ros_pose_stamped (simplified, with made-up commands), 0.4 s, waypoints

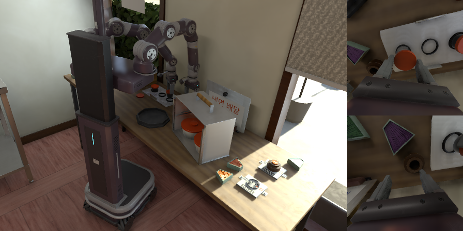R 419 -320 82, 0 1 -100, 34 94 1, 75. L 426 -154 82, 0 1 -100, 69 72 1, 58. Base. Camera -1084 -973 946, 75 39 -53, 48 -87 5
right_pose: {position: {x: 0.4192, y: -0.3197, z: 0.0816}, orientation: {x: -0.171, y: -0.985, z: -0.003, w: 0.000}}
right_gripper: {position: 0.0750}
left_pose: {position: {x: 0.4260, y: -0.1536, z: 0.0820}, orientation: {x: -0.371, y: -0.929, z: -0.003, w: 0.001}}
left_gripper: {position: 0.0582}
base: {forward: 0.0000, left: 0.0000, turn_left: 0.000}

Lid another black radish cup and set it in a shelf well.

right_pose: {position: {x: 0.4191, y: -0.3198, z: 0.0815}, orientation: {x: -0.171, y: -0.985, z: -0.003, w: 0.000}}
left_pose: {position: {x: 0.4224, y: -0.1572, z: 0.0692}, orientation: {x: -0.373, y: -0.928, z: -0.001, w: 0.000}}
left_gripper: {position: 0.0483}
base: {forward: 0.0000, left: -0.0001, turn_left: 0.000}
